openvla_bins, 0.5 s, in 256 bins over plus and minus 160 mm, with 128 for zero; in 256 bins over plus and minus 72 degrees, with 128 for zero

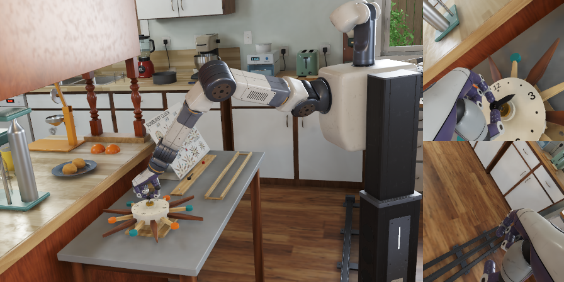R 671 -128 2147, 7 95 30, -28 -27 92, 27, tips 16 18 107, 16 76 107, 6 44 74, -10 41 66, -22 39 60. L -226 210 1665, 11 94 34, 96 -1 -29, 5, tips 18 -32 106, 19 -60 108, 6 -45 63, -10 -43 56, -22 -42 51. Base. Camera 1593, -8 -95 -30

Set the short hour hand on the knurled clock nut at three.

128 128 128 128 128 128 70 128 128 128 128 128 128 128 128 128 128 128 128 128 128 128 128 134 130 128 128 128 0 128 128 128 128 128 128 128 128 128 128 128 128 128 128 128 128 128 128
